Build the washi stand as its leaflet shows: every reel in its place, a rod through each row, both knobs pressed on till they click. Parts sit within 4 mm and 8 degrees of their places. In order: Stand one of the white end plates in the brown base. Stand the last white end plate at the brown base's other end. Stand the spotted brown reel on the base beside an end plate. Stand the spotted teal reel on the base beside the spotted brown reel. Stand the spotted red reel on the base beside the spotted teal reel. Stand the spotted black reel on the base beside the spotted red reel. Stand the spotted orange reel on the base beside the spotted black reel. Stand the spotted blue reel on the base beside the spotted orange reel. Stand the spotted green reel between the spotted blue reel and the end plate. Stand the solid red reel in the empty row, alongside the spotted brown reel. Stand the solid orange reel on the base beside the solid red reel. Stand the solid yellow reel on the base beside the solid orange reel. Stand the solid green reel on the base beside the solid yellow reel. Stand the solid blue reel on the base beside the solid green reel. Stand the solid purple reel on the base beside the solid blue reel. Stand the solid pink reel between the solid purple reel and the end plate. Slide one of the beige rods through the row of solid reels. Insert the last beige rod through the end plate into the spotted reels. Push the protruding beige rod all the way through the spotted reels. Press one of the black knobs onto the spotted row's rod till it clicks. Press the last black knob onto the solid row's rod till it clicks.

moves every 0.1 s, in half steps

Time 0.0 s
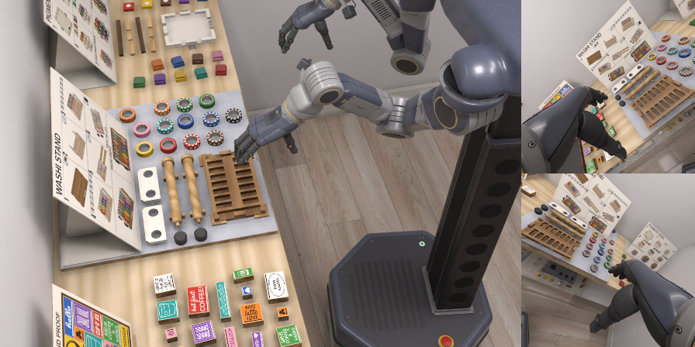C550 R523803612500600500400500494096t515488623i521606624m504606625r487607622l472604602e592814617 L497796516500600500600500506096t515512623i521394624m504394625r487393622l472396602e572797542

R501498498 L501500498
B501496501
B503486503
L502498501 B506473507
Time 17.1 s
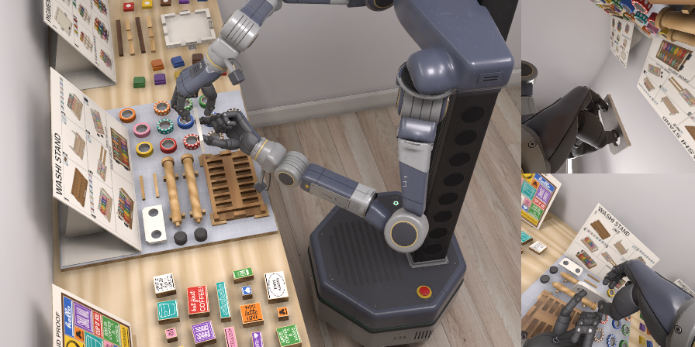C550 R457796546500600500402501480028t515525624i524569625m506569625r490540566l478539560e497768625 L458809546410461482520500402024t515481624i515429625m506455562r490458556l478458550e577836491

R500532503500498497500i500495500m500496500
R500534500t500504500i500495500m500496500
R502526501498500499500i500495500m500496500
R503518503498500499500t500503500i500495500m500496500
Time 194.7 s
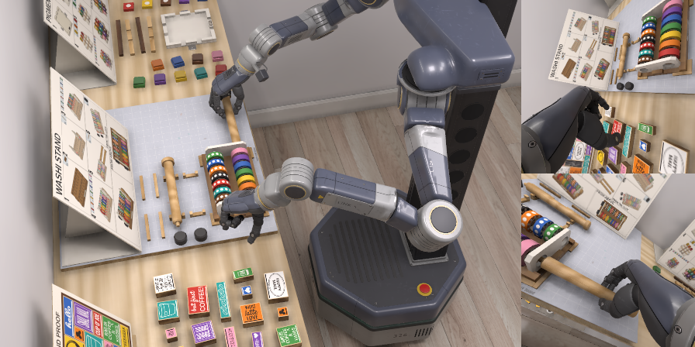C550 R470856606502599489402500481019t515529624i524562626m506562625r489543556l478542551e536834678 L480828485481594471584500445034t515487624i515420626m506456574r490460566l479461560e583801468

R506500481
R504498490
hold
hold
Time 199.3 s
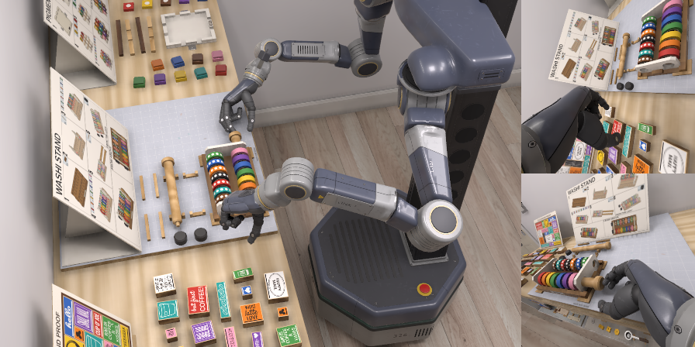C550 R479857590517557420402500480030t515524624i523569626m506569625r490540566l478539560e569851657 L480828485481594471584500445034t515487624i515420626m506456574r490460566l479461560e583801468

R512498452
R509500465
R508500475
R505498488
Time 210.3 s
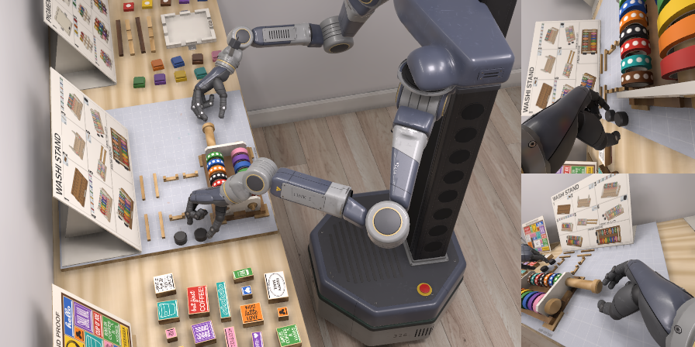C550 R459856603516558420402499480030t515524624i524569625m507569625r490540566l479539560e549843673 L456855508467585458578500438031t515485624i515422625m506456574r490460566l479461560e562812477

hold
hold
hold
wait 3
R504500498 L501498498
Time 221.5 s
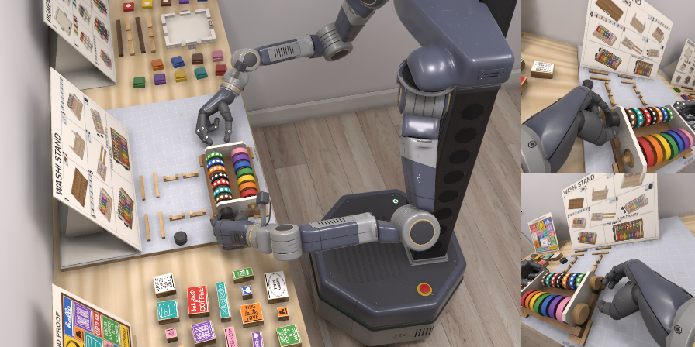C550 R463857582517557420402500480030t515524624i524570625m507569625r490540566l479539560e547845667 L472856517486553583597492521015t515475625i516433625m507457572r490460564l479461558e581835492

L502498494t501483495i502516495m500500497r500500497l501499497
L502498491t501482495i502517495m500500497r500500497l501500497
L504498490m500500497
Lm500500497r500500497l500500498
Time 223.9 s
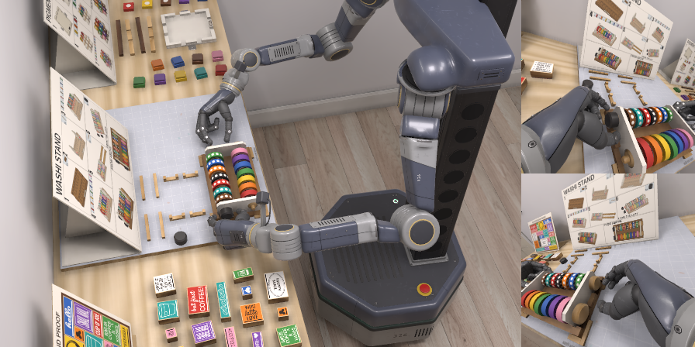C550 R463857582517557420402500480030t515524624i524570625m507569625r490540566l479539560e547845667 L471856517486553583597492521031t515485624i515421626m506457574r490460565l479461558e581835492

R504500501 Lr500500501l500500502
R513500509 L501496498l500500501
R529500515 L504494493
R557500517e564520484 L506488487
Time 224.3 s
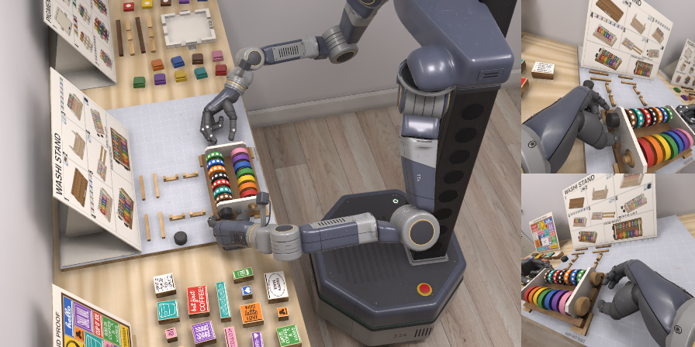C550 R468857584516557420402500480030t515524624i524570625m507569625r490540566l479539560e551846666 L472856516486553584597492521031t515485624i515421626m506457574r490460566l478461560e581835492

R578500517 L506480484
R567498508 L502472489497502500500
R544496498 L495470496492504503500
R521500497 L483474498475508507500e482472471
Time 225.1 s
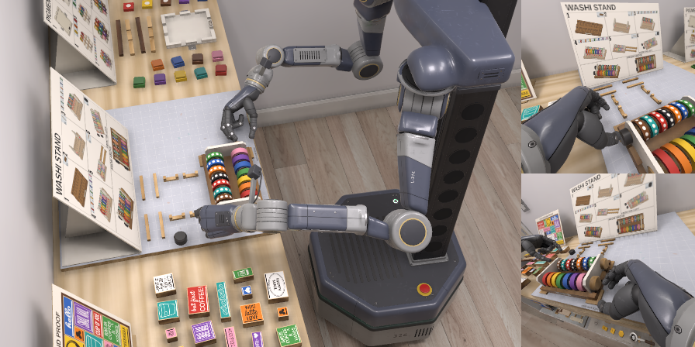C550 R480857585516557420402500480030t515524624i524570625m507569625r490540566l479539560e569851654 L463848511487584553599509510031t515485624i515421626m506457574r490460566l478461560e574824482

L466492497440512509500e455450472
L464494498441520510500e452448476
L464494498442526508500e448450484
L466496497441534507500e447452491
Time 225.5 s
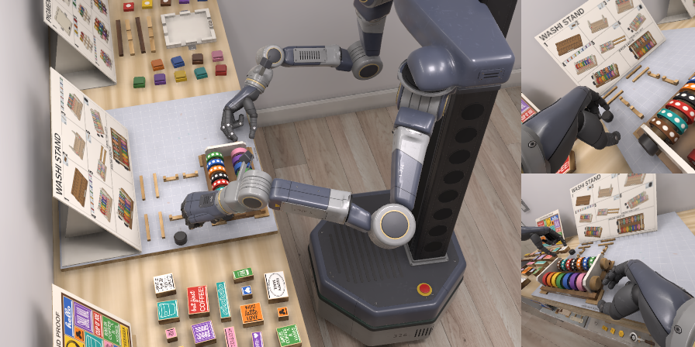C550 R480857585517557420402500480030t515524624i524570625m507569625r490540566l479539560e569851654 L455848509487598513598515487031t515485624i515421626m506457574r490460566l478461560e563813477

L466500497440540509500e450456496
L466504497440544511500e457464500
L469512497441544513500e466472502
L471518496446540514500
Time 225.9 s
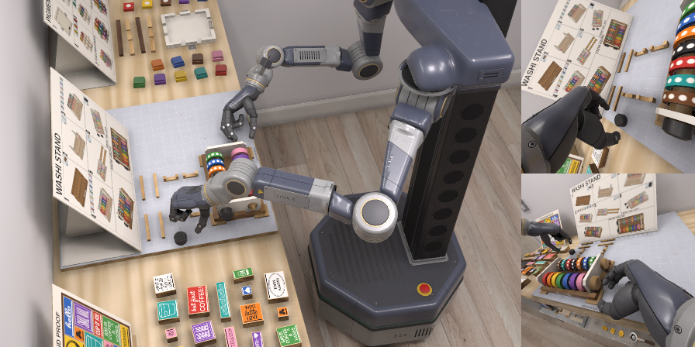C550 R480857585517557420402500480030t515524624i524570625m507569625r490540566l479539560e569851654 L447850506477594474586507450031t515485624i515421626m506457574r490460566l478461560e554805476

L476522497453532512500
L486524498468520509500
L494524500482510506500
L499514502493504502500
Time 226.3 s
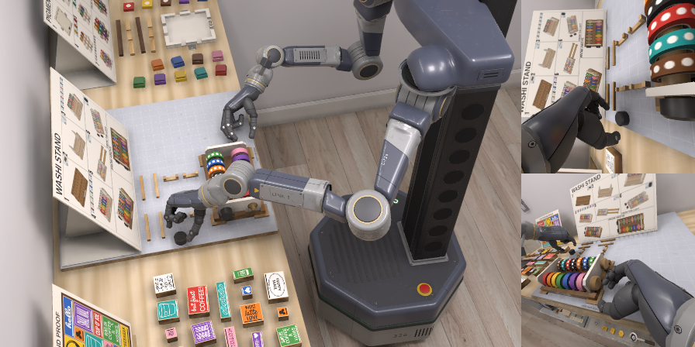C550 R480857585517557420402500480030t515524624i524570625m507569625r490540566l479539560e569851654 L443855505467585458578500438031t515485624i515421626m506457574r490460566l478461560e551805478

hold
hold
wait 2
L503510500t500495500i500506500
L503522500
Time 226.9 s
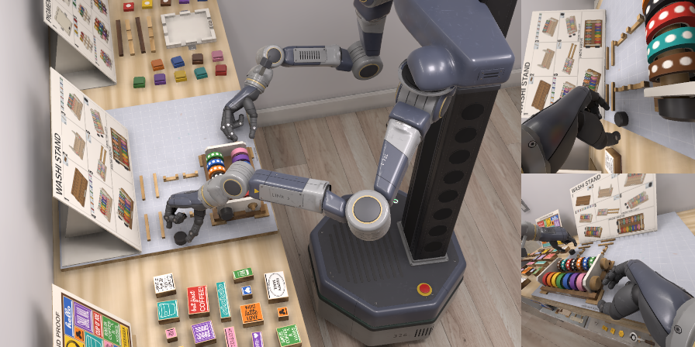C550 R480857585517557420402500480030t515524624i524570625m507569625r490540566l479539560e569851654 L443856505467585459578500438030t515484624i515422626m506457574r490460566l478461560e551805478

L503524500t500495500i500506500
L503520503t500496500i500507500
Lt500496500i500507500
L502502501t500496500i500507500
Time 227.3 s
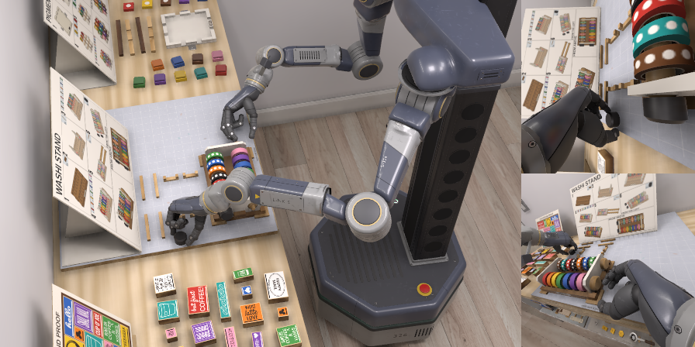C550 R480857585517557420402500480030t515524624i524570625m507569625r490540566l479539560e569851654 L444860505467585459578500438020t515478625i515431626m506457574r490460566l478461560e551808479

Lt500496500i500507500
L502496501t500499500i500503499
R502500501 L504482501503498500500t500493498i501509497m500500499r500500499l500500499
L510466501508496499500t501486496i502514495m500500497r500500497l501500497e504482490
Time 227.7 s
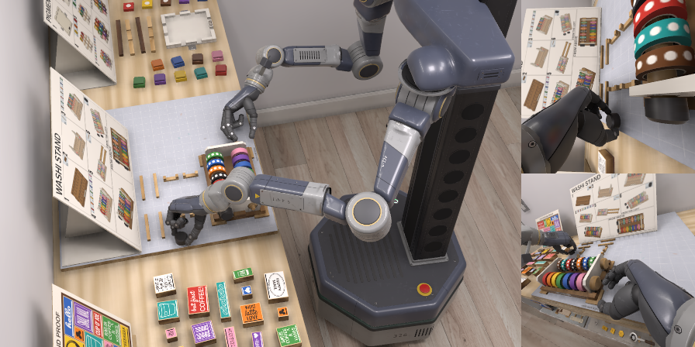C550 R480857585517557420402500480030t515524624i524570625m507569625r490540566l479539560e569851654 L444859505468585459579500438017t515478625i515435626m506457574r490460566l478461559e551807479

L524456503524488494500t502481495i503517495
L540452506542480489500m500500497r500500497l501499497
L550456506553476485500m500500497r500500497l501499497
L556468506557474483500m500500497
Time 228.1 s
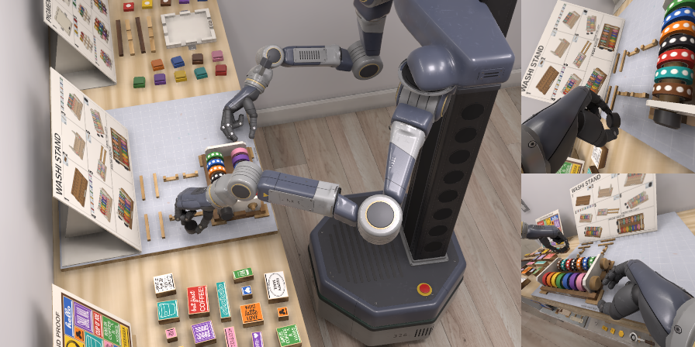C550 R480857585517557420402500480030t515524624i524570625m507569625r490540566l479539560e569851654 L452850506478596481586510451016t515476624i516435626m506457570r490460562l479460556e558806475

L559482506558472482500m500500497r500500497l500500498
L559494506558472482500e552530498
L559500506557474483500m500500497r500499497l500500498e554534502
L559500506557474483500e557540510
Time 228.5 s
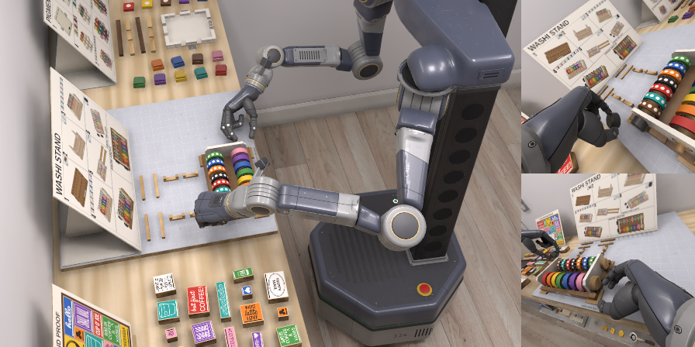C550 R480857585517557420402500480030t515524624i524570625m507569625r490540566l479539560e568851654 L465848509491597522596515476016t515476624i516435626m506457567r490460559l479460553e570813475

L559502506557472483500m500500497r500499498l500499498e559544517
L559506506557472483500e563548525
L560512507557474483500m500499498r499499499l500499499e563552534
L560520507557474483500e565552544
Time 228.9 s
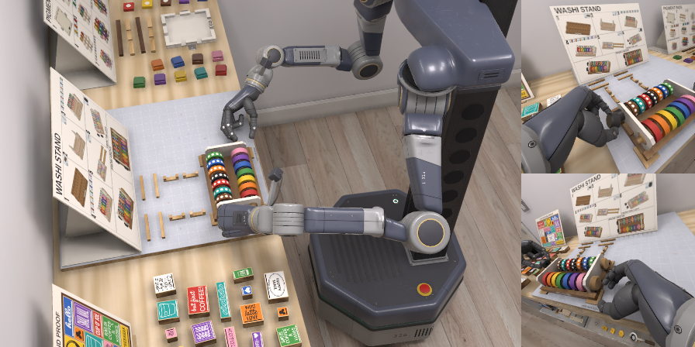C550 R480857585517557420402500480030t515524624i524570625m507569625r490540566l479539560e568851654 L478849512493580560600507502016t515476624i516435626m506456564r490459557l479459551e584824481

L557528507554476483500e562552551
L550534509547478485500m500499500r500499499l500499500e552548556
L534532506532486491500e534534543
L520524504518492494500
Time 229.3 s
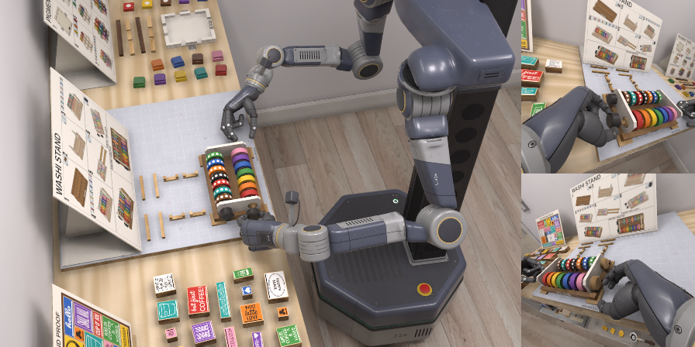C550 R480857585517557420402500480030t515524624i524570625m507569625r490540566l479539560e568851655 L488855514488555582598494519016t515476624i516435626m506455563r490458556l478458551e596834492

L509514502
L503504503501500498500
hold
hold
hold
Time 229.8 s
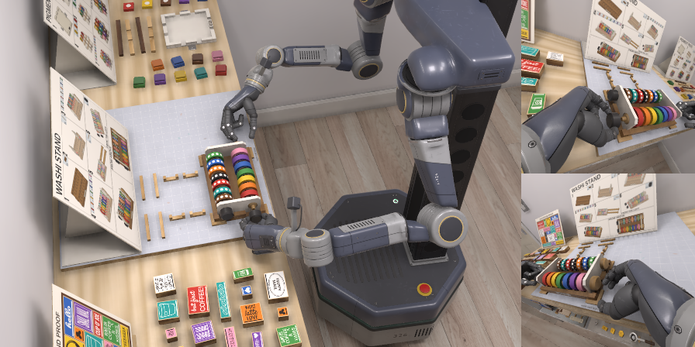C550 R480857585517557420402500480030t515524624i524570625m507569625r490540566l479539560e568851655 L489856514487553584598491520016t515476624i516435626m506455563r490457556l478458551e597835493

R503498500 L501498508497498500500
R504498495 L498498517497496500500
R504500493 L498498517
R502500494 L499498513500498500500
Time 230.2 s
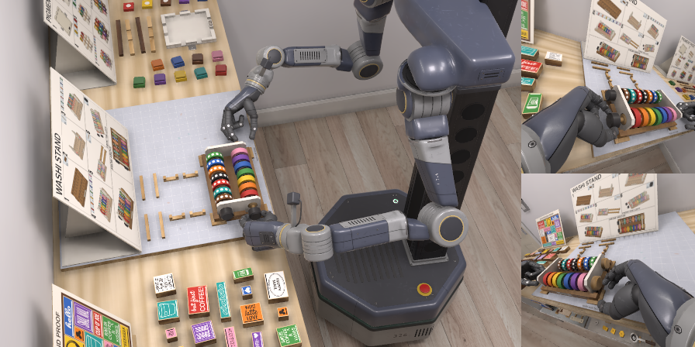C550 R480857584516557420402500480030t515524624i524570625m507569625r490540566l479539560e568851654 L488856516486554583597492522016t515476624i516435626m506455563r490457556l478458551e597836495

R502498494 L501498511
R502498494 L501498511
L499498513t503483496
L499498513
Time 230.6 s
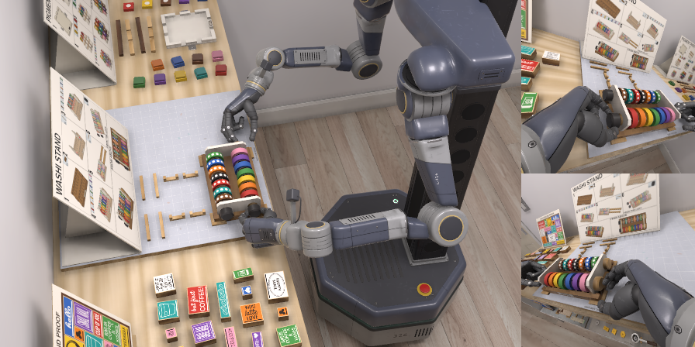C550 R480857582517557420402500480030t515524624i524570625m507569625r490540566l479539560e568851655 L488856519486554583597491522016t515476624i516435626m506455563r490457556l478458551e598837495

L501498508
hold
hold
L502498501
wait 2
Lt501491499i501509498
Lt500501500i500501500
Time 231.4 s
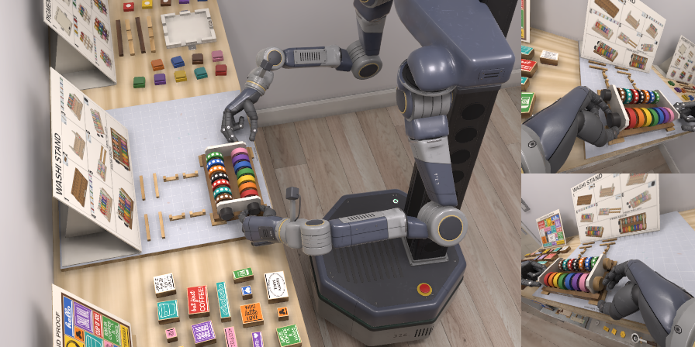C550 R480857582517557420402500480030t515524624i524570625m507569625r490540566l479539560e568851655 L488856520486554583597491522017t516476624i516435626m506455563r490457556l478458551e597837496

Lt500502500i500499500
Lt500503500i500497500
Lt500503500i500496500
Lt500505500i500492500m500501503r500501502l500501501
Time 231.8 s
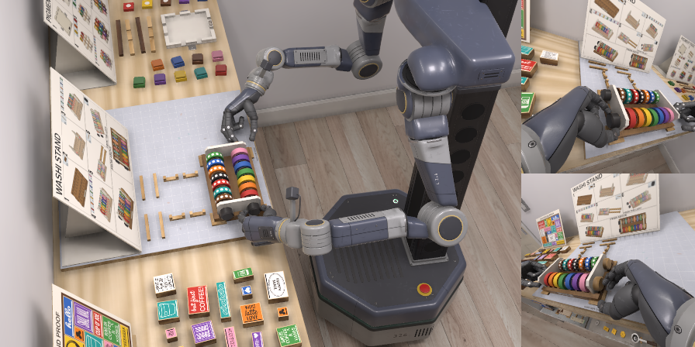C550 R480857582517557420402500480030t515524624i524570625m507569625r490540566l479539560e568851655 L488856520486554583597491522022t516479624i516431626m506455563r490457556l478458551e597837496

Lt499502500m500501506r500503503l500500503
Li499496500m500502507r500502506l500501504
Lm500501507r500501504l501503504
Lm500500505l501502505
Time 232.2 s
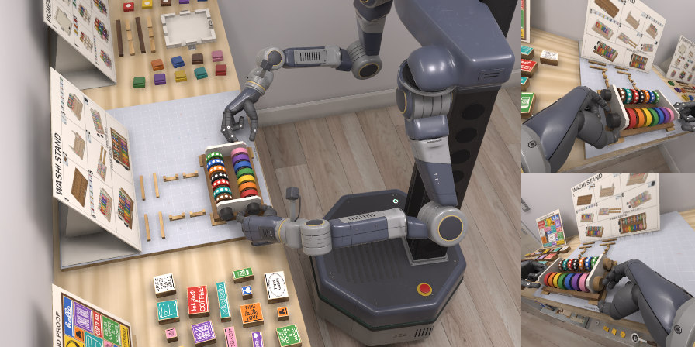C550 R480857582517557420402500480030t515524624i524570625m507569625r490540566l479539560e568851655 L488856520486554583597491522026t515482624i515425626m506457571r490460561l478460555e597837496

L501498498r500500502
L502498494r500500502
L506498487m500500501r500500502l500500502
L510498479r500500502
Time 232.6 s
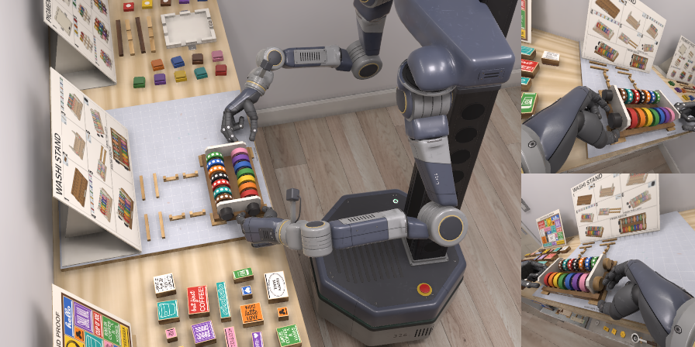C550 R480857582517557420402500480030t515524624i524570625m507569625r490540566l479539560e568851655 L488856518486554583597491522026t515482624i515425626m506456573r490460564l479461559e598837495

L520496483r500500502e515494497
L535494496
L537494509r500500501
L528496514
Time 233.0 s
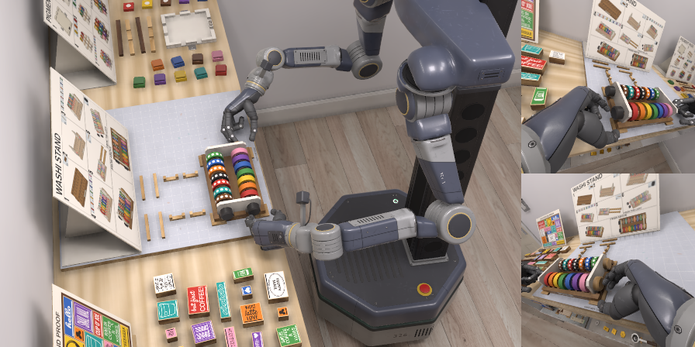C550 R480857582517557420402500480030t515524624i524570625m507569625r490540566l479539560e568851655 L494855516485554583597492523026t515482624i515425626m506457574r490460566l478461560e603837497

R503500497 L512498516
R505500491 L504500520
R507500485 L500500521i500500499
R511500478500500500500 L500500527
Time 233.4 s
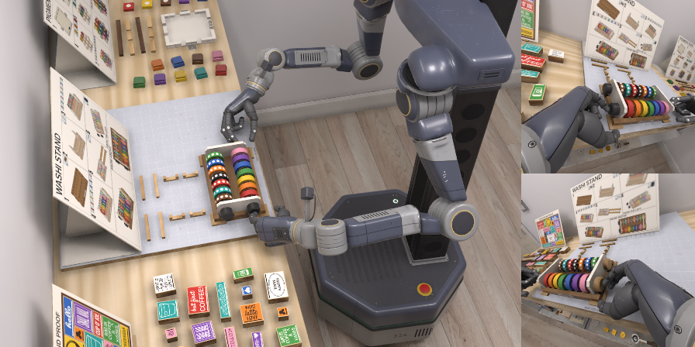C550 R480857582515558420402500481029t515524624i523568625m507569625r490540566l479539560e568851654 L496855518484554583597492524026t515482624i514425625m506457574r490460566l478461560e605838500

R515500473 L501500533
R518500470i502504501 L501500535
R519500472i502506502 L500502537i502502501
R519502472i503507503
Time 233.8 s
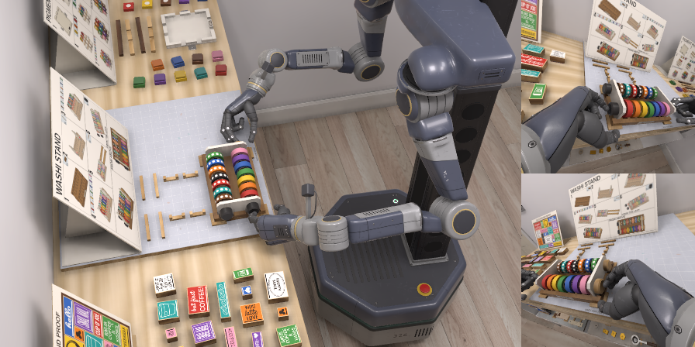C550 R480856581513558420401499484028t515524624i522564623m507569625r490540566l479539560e569852653 L496855519482555582596492527027t515482624i514423624m506457574r490460566l478461560e605838501

R517502478i503508503 L501502530i503503502
R513502488i504510503 L500502518i503504502
R511502496i504510503 L501502508
R506502502i505509503 L501502498
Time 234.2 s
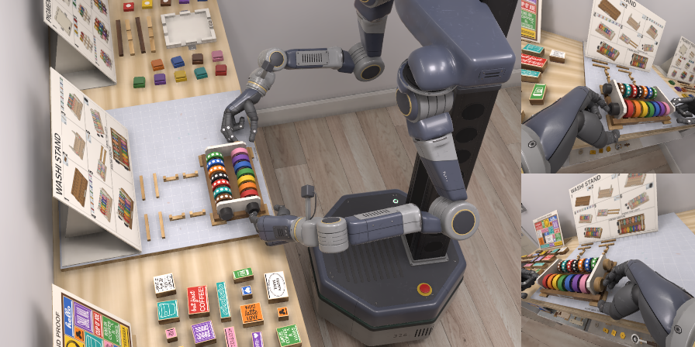C550 R480857582514558420402500482030t515524624i523569625m507569625r490540566l479539560e569852653 L496855518483554582596492525026t515482624i515425626m506457574r490460566l478461560e605838500

R502500507i504507502 L499500492i503503500e492492482
R499500513 L494500492e489490480
R498500514i500502500 L482502490i501501499
R499500513i498496499 L467502492i498498499
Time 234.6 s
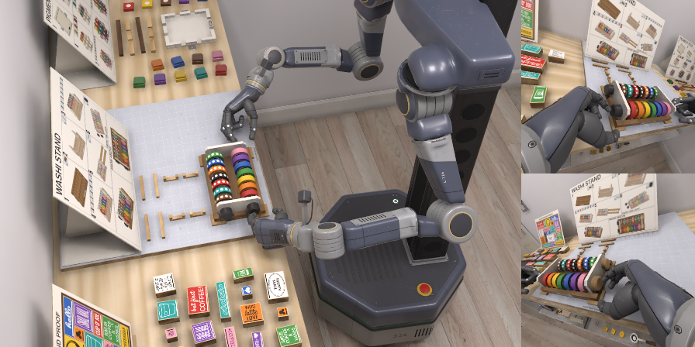C550 R480857584516557420402500481033t515524624i527576627m507569625r490540566l479539560e569851654 L494856516485554583597491522025t515482624i517428626m506457574r490460566l478461560e602836497

R501498508i497494498 L468502504
L481500518
L493498523
L499498523
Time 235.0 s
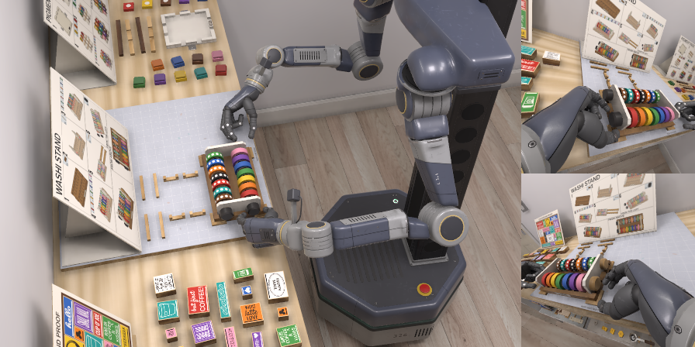C550 R480857585516558420402500480030t515524624i524570625m507569625r490540566l479539560e569851654 L489856519486554583597491522026t515482624i515426625m506457574r490460566l478461560e598836495

L501498514
R502500501 L500498506
hold
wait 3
L502500501t500495500i500504500
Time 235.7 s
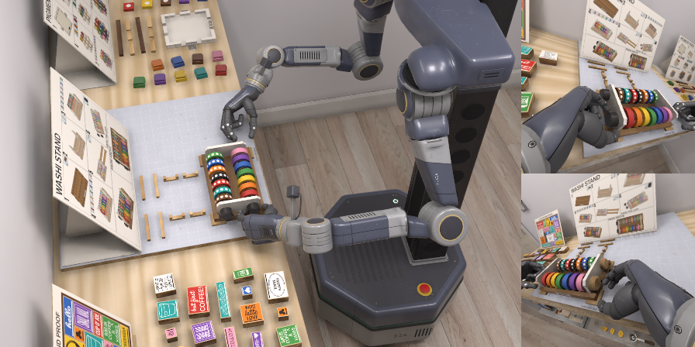C550 R480857585516557420402500480030t515524624i524570625m507569625r490540566l479539560e569851654 L488856520486554583597491522026t515482624i515426625m506457574r490460566l478461560e598837496

L500502500
Lt500495500i500504500
Lt500495500i500504500
L502500501499500502500i500504500
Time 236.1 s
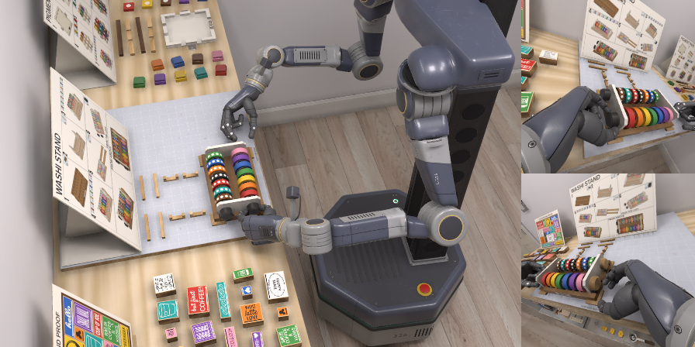C550 R480857585516557420402500480030t515524624i524570625m507569625r490540566l479539560e569851654 L488856520486554583597491522018t515476625i515430625m506457574r490460566l478461560e598837496

Lt500496500i500504500
Lt500497499i500503499
Lt500490498i501509498m500500498r500499498l501500498
L501498498t501484496i502515496m500500497r500500497
L502498494t501483495i502516495m500500497l501500497
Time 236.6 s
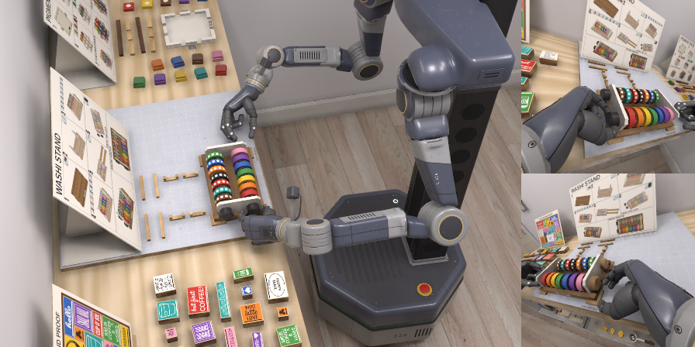C550 R480857585516557420402500480030t515524624i524570625m507569625r490540566l479539560e569851654 L488856520485554583597492522015t516474624i516432625m506456572r490460564l479461558e598837496

L502498491t501482495i502517495m500500497r500500497l501500497
L504498490m500500497r500500497
Lm500500497r500500497l501500498
Lm500500497r500500497l500500498
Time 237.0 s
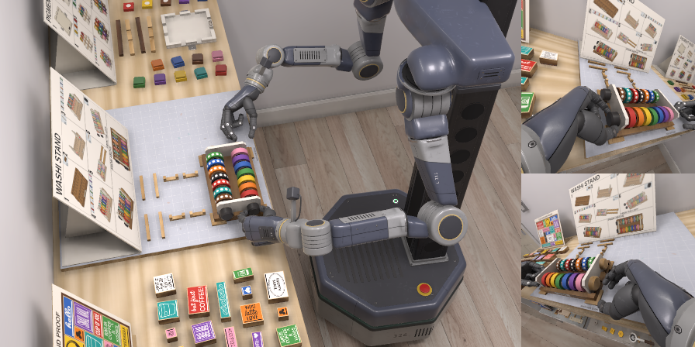C550 R480857585516557420402500480030t515524624i524570625m507569625r490540566l479539560e569851654 L488856520486554583597492522014t516473624i515432625m507456568r490460560l479461555e598837496

hold
Lm500500497r500499497l500500498
hold
Lm500500497l500499498
hold
Lm500499498r499499499
Lt500487497i502513497m500499499
L501498496t500496499i500504499m500500501r500499500
